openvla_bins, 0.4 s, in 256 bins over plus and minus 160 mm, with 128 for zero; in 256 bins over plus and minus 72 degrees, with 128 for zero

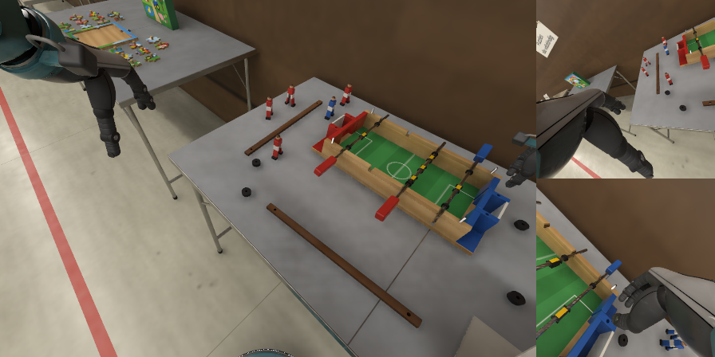R 568 -2 556, 0 63 77, 68 -57 47, 24, tips 15 28 124, 22 66 125, 4 66 125. L -214 -86 377, 0 65 76, -8 76 -65, 96, tips 15 12 123, 21 -106 124, 4 -106 125. Base. Camera 556, 0 -63 -77

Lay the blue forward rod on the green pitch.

128 128 128 128 128 128 63 128 128 128 128 128 128 128 128 128 128 128 128 128 128 128 255 128 128 128 128 128 128 128 128 128 63 55 128
